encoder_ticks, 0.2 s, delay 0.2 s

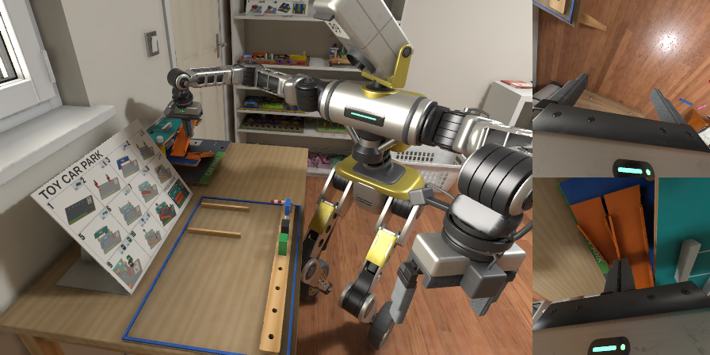R joints 75 98 -71 93 -94 101 -40, 285 -585 147, -14 -10 -99, 56 -83 0, 3. L joints 109 46 -97 66 99 -101 69, 531 348 240, 0 0 -100, -75 66 0, 110. Torso joints 287. Base. Camera 901 355 613, -64 -57 -51, -67 74 2
2903,3163,1237,3102,977,3201,1592,3,3286,2576,944,2797,3178,897,2828,110,287,0,0,2048

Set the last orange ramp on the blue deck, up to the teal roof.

2894,3166,1226,3105,978,3180,1594,0,3286,2576,944,2797,3178,897,2828,110,287,0,0,2048
